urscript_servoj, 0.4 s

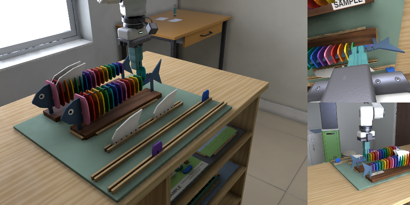R joints -66 73 104 66 -80 -71 -25, 812 258 931, 0 -1 -100, 37 -93 1, 3. Torso joints 583. Camera 25 604 1259, 78 -40 -48, -47 -88 -2
servoj([-1.1526, 1.2806, 1.8160, 1.1516, -1.4011, -1.2370, -0.4364])
rq_move(247)
set_torso([0.583])

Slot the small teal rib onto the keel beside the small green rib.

servoj([-1.1351, 1.2487, 1.8462, 1.1016, -1.3971, -1.1882, -0.4186])
rq_move(255)
